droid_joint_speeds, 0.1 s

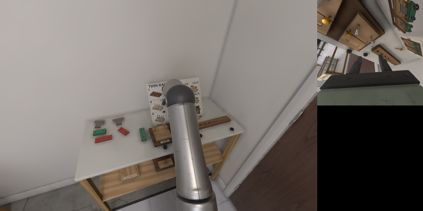R joints 10 45 -6 75 -27 77 -55, 572 -240 106, -35 -43 -83, 78 -63 0, 50. Torso joints 450. Base. Camera 15 123 677, 77 -25 -59, -31 -95 0

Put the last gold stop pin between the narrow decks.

[0.54, 0.09, 0.15, -0.39, 0.46, -0.10, -0.31, 0.48, 0.001, 0.000, 0.000, 0.00]
